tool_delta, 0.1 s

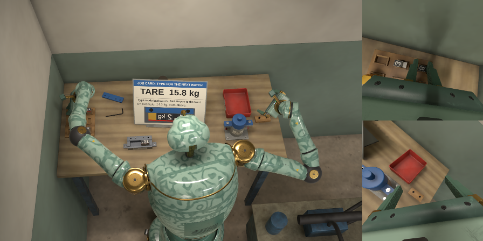R 456 1645 1051, -29 70 66, 57 -42 70, 110. L -543 1794 1075, -55 83 -5, -10 0 100, 23. Base. Camera 1841, 2 87 50, 100 -2 0

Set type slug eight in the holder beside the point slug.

R500500500 L500501501500500500485 B500500500
